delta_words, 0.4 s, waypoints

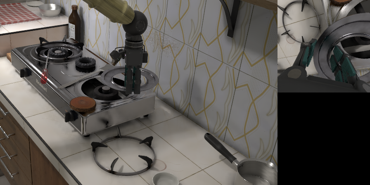R 25 647 1242, 3 99 -10, -11 10 99, 50. Camera 836, 4 48 88, 100 -8 0

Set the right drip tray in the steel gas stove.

R left 76 down 26 away 35 ccw 2 tipleft 1 close 14
